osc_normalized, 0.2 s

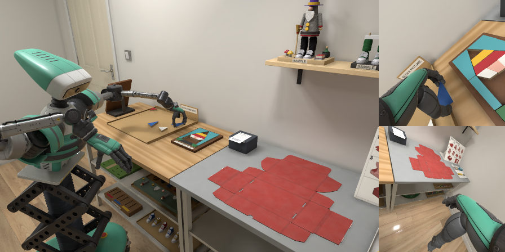R 404 -290 226, 0 0 -100, 100 0 0, 96, tips 15 -12 123, 21 106 124, 4 106 125, -13 107 122, -28 104 102. L 545 484 67, -1 1 -100, -70 -72 0, 56, tips 15 -9 124, 26 -79 125, 5 -81 125, -10 -42 56, -22 -42 51. Base. Camera 752 -1092 725, -8 92 -39, 100 8 -3

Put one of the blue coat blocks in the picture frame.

[0.000, 0.000, 0.000, 0.000, 0.000, 0.000, -1.00, 0.000, 0.000, 0.000, 0.000, 0.000, 0.000, 0.000, 0.000, 0.000, 0.000, 0.000, 0.000, 0.000, 0.000, 0.000, 0.206, -0.272, -0.008, 0.000, 0.000, 0.000, 0.14, 0.000, 0.000, 0.000, 0.000, 0.000, 0.000, 0.000, 0.000, 0.000, 0.000, 0.000, 0.000, 0.000, 0.000, 0.000, 0.000, 0.000, 0.000]
